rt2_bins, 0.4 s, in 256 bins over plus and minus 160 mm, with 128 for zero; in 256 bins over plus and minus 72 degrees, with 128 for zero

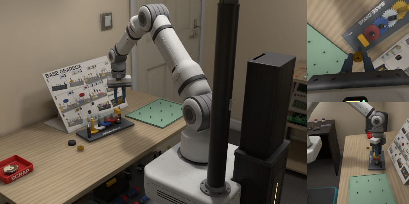R 635 -208 881, -1 0 -100, 66 75 -1, 25. Base. Camera -466 941 1511, 57 -73 -37, -79 -61 0

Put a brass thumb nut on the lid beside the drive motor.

0 131 128 123 128 128 131 254 128 128 128
